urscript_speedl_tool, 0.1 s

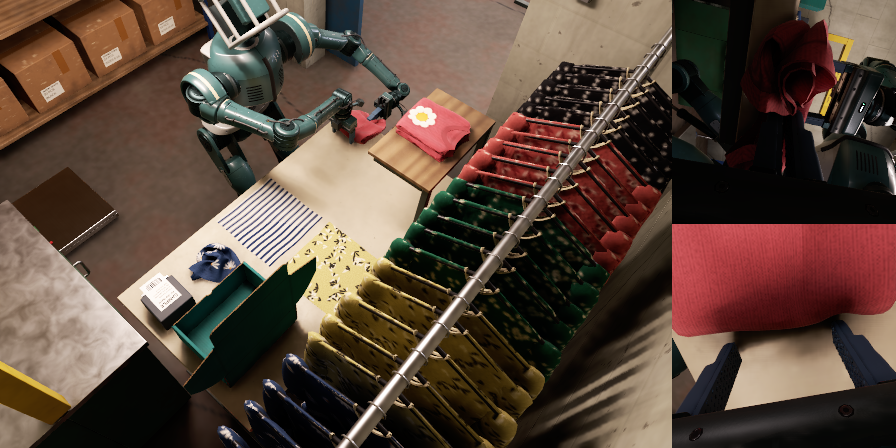R 70 1476 1367, 6 100 7, 75 0 -66, 80. L 184 1490 1469, -66 6 -75, -3 -100 -5, 5. Base. Camera 1501, 2 84 54, 100 -3 0

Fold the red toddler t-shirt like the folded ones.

speedl(in_tool([-0.030, -0.005, -0.003, 0.00, 0.00, 0.00]), a=5) # right
rq_move(70) # right
speedl(in_tool([0.000, -0.006, 0.002, 0.00, 0.00, 0.00]), a=5) # left
rq_move(240) # left
set_base([0.000, 0.000, 0.00])
